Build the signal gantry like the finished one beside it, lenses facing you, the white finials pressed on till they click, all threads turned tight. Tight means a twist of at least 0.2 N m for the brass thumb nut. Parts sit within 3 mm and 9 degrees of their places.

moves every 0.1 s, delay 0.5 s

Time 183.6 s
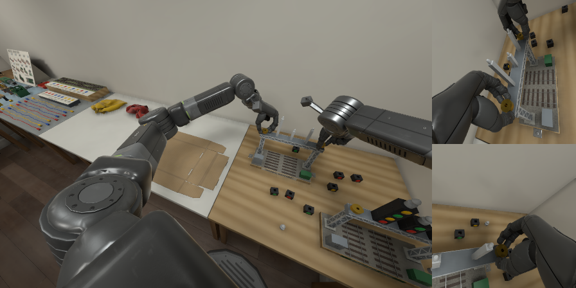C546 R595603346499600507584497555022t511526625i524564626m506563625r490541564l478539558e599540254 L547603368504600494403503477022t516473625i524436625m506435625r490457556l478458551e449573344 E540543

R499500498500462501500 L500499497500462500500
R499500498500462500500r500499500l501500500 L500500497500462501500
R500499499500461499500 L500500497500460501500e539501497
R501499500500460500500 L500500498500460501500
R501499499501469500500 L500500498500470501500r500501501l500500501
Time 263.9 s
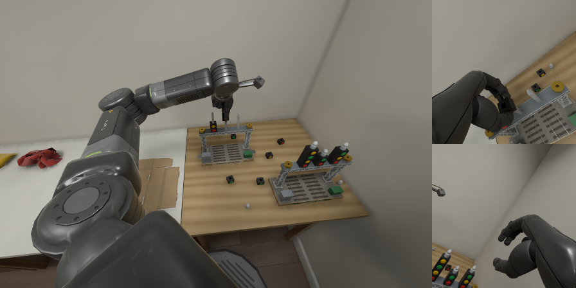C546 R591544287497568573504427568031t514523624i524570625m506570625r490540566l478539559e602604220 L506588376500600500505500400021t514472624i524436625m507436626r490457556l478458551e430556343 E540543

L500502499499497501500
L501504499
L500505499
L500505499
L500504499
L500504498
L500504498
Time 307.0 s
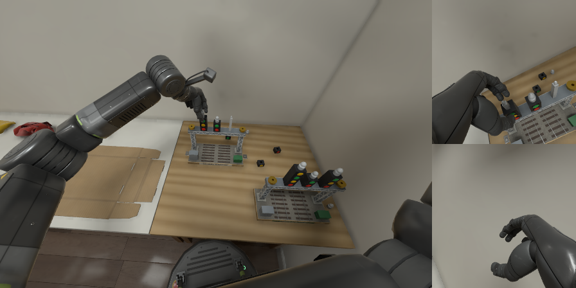C549 R488493365450578538456439566050t515515624i524579625m506579626r490540566l478539559e589498295 L488585362526597497494498400036t515479624i524428625m507428625r490459559l478459554e413563294 E489546

R514554515492507498500e504515509 L470518456
R518554514492507499500e505516509 L471520457r500501501l501500501
R520553511492507499500e507516507 L475519462r500501501
R522552510493507498500e507516506 L480516468l500501501
R524553509492507498500e508517506 L487510479r500501501
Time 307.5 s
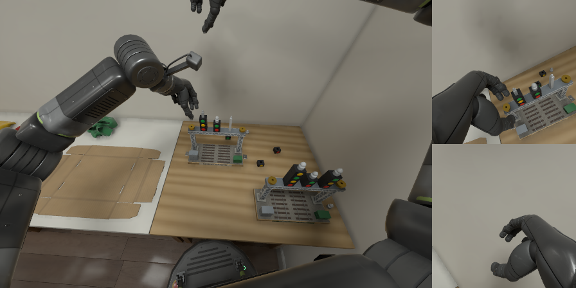C549 R491521377457584533464450579050t515515624i524579625m506579626r490540566l478539559e587503301 L480575349526597498494499400036t515479624i524428626m507428625r490458564l478460558e404559290 E489546

R524552508492507499500e508518506 Lr500500501
R525551508492507499500e507518506
R525552508493507498500e506519506 Ll501500500
R525551508493507498500e504520507
R524552507492507499500e503520507
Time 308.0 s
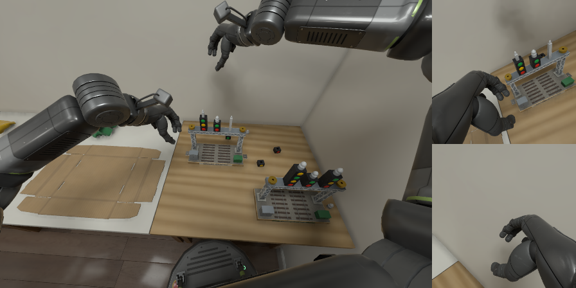C549 R501549384463589526473462589050t515515624i524579625m506579626r490540566l478539559e591511304 L467584331526597498494499400036t515479624i524428626m507428625r490460565l479461559e388566276 E489546

R523552507492507499500e503527509
R522552508493507498500e503531509
R523554508493508498500e499529510
R522553508492507499500
R520552508493507499500
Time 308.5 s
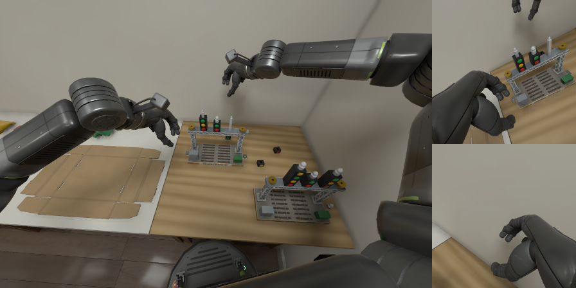C549 R514576388468593518484476596050t515515624i524579625m506579626r490540566l478539559e594521307 L467584330526597497494498400036t515479624i524428626m507428625r490460566l479461560e386566274 E489546

R519554507493507498500
R516547507494506498500
R513540506494505499500e493526506
R508533503496504499500e493521505
R504525500
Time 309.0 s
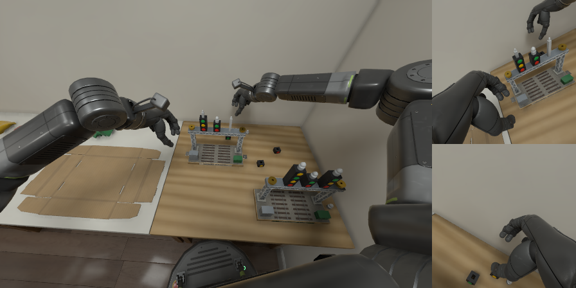C549 R525604393471595508496490599050t515515624i524579625m506579626r490540566l478539559e595534312 L467584330526597497494499400036t515479624i524428626m507428625r490460566l479461560e386566274 E489546

R501513499500501500500
R501503499
R500498500
R500499499
hold
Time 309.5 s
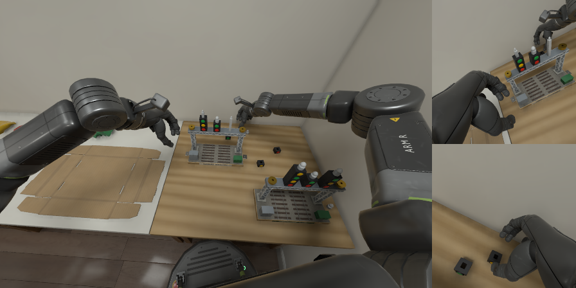C549 R532626396474597501505500600050t515515624i524579625m506579626r490540566l478539559e591547315 L467584330526597497494498400036t515479624i524428626m507428625r490460566l479461560e386566274 E489546

hold
hold
R500498499 L499500499
hold
hold
L500499499
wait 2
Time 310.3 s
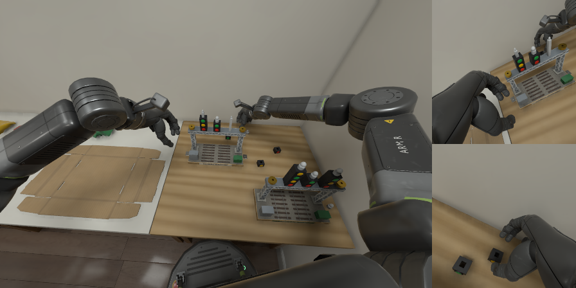C549 R532629396474596501505500600050t515515624i524579625m506579626r490540566l478539559e590549316 L467584330526597497494498400036t515479624i524428626m507428625r490460566l479461560e386566274 E489546

R501507500t500507500i500495500m500495500
R501516500
R501521499i500495500m500495500
R500519499t500504500i500495500m500495500
R500514499t500504500i500495500m500495500
R500509499t500504500i500495500m500494500
R500503499t500504500i500495500m500494500
R500501499t500504500i500495500m500494500
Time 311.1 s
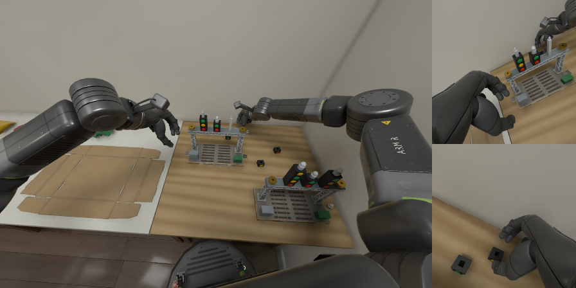C549 R533632396474596501505500600041t515519624i524576625m506575626r490540566l478539559e590551316 L467585330526597497494498400036t515479624i524428626m507428625r490460566l479461560e386567274 E489546

Rt500504500i500495500m500494500
Rt499500500i500495500m500499500
Rt500504499i500498500m500498499
Rt501512497i499496499m500495498r500501498l501500498
Rt502520494i499493497m499491496r500500497
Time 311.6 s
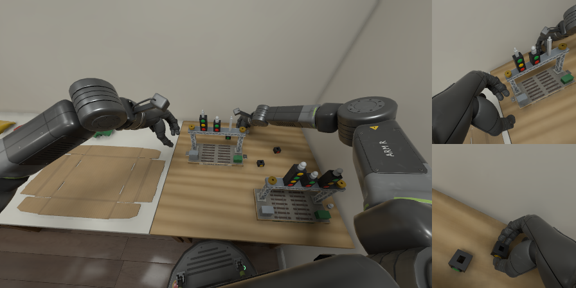C549 R533639396474596501505500600028t515525625i524568625m506567626r490540566l478539559e588555316 L467585330526597497494498400036t515479624i524428626m507428625r490460566l479461560e386567274 E489546

Rt502522494i499491497m499490496l501501497
Ri499490497m499489496r500500497
R499492499r500500497l501501498
R499482499r500500497l500500498
R496469496r500500497l500500498e504480499
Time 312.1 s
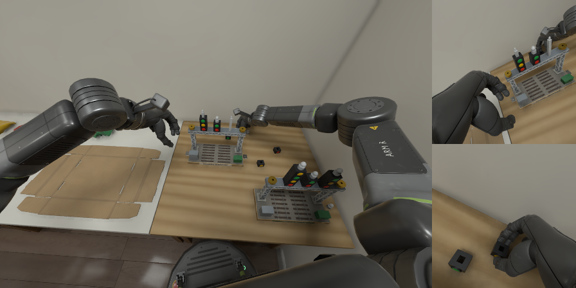C549 R533639396474596501505500600023t515526625i524565626m507565626r490540566l478539559e588555316 L467585330526597497494498400036t515479624i524428626m507428625r490460566l479461560e386567274 E489546

R491460491
R485454487r500501497l500501498
R481450485
R479449484e502472496
R478449483r500501498l500501498
